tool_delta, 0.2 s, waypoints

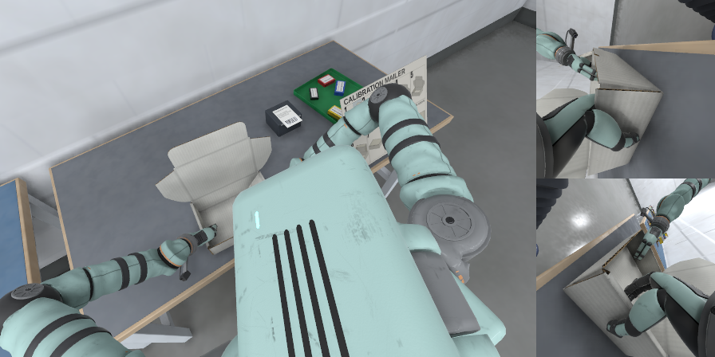R -39 795 418, -14 96 24, -92 -3 -40, 41, tips 12 12 104, 17 65 105, 4 66 105. L -250 817 309, -25 85 47, -86 3 -51, 13, tips 13 -26 104, 17 -52 105, 3 -53 105. Base. Camera 842, -4 84 54, 100 5 0

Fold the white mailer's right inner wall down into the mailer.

R501497508502496500483t501513498i500493499m500496499 L501501504501499500487t501495499i500501500m500500500 B500500500
